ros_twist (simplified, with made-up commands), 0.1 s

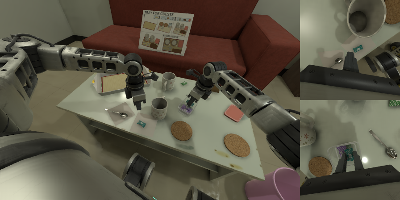R 550 36 53, 4 17 -98, 97 -23 0, 21. L 375 238 86, -4 -5 -100, -71 -70 6, 0. Base. Head 28 48. Camera 110 37 501, 59 32 -74, 47 -88 0

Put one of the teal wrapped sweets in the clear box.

right_twist: {linear: {x: 0.000, y: 0.000, z: -0.046}, angular: {x: -0.02, y: 0.06, z: 0.00}}
right_gripper: {position: 0.031}
left_twist: {linear: {x: 0.000, y: 0.000, z: 0.000}, angular: {x: 0.00, y: 0.00, z: 0.00}}
left_gripper: {position: 0.000}
cmd_vel: {linear: {x: 0.000, y: 0.000}, angular: {z: 0.00}}
head: {pan: 0.00, tilt: 0.00}
